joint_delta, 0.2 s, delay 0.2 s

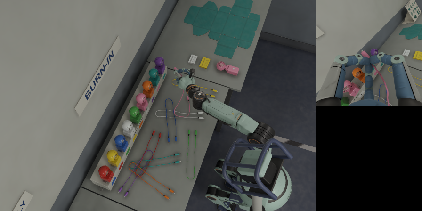R joints 14 -8 95 -79 27 -129, 571 -244 384, 73 -65 -22, -52 -32 -79, 1, tips 0 -6 130, 9 4 133, -9 4 133. Torso joints 53. Base. Camera 211 709 1868, 22 -42 -88, -92 -40 -4

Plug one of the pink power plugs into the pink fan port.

R447516573442491546499t500505497i487493489m513494490
